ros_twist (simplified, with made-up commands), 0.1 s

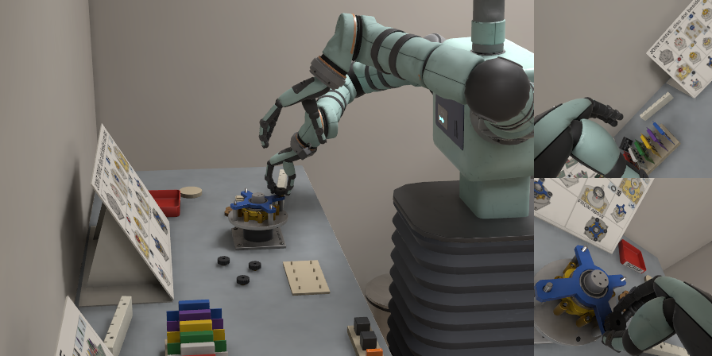R 393 -280 117, 0 0 -100, 80 -59 0, 23, tips 13 20 105, 18 56 106, 3 55 105. L 437 240 404, 0 0 -100, -100 0 0, 81, tips 13 10 103, 18 -89 104, 3 -90 105. Base. Camera 646 1688 859, -11 -94 -34, -99 11 0

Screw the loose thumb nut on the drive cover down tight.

right_twist: {linear: {x: 0.000, y: 0.000, z: 0.000}, angular: {x: 0.00, y: 0.00, z: 1.10}}
right_gripper: {position: 0.026}
right_thumb: {thumb_x: 0.001, thumb_y: -0.013, thumb_z: 0.002}
right_index: {index_x: 0.000, index_y: 0.000, index_z: 0.000}
right_middle: {middle_x: 0.000, middle_y: 0.010, middle_z: 0.000}
left_twist: {linear: {x: 0.000, y: 0.000, z: 0.000}, angular: {x: 0.00, y: 0.00, z: 0.00}}
left_gripper: {position: 0.081}
left_thumb: {thumb_x: 0.000, thumb_y: 0.000, thumb_z: 0.000}
left_index: {index_x: 0.000, index_y: 0.000, index_z: 0.000}
left_middle: {middle_x: 0.000, middle_y: 0.000, middle_z: 0.000}
cmd_vel: {linear: {x: 0.000, y: 0.000}, angular: {z: 0.00}}
